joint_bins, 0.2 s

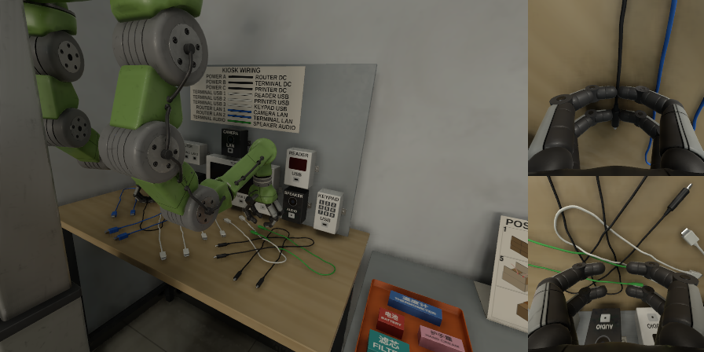R joints 1 -16 42 85 134 128 43, 473 -202 933, 14 0 -99, 0 100 0, 26, tips 18 -21 131, 18 21 131, -18 21 131, -18 -21 131. L joints 28 3 40 46 146 104 74, 492 418 848, 4 4 -100, -70 72 0, 0, tips 19 8 130, 18 -7 130, -18 -12 130, -18 12 130. Torso joints 820. Base. Camera -247 -581 1336, 85 46 -28, 49 -87 6

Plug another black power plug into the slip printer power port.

128 128 128 128 128 128 128 52 128 128 128 128 128 128 128 128 128 128 128 128 128 128 128 128 128 128 128 0 128 117 119 128 141 114 128 142 114 128 114 114 128 128 128 128
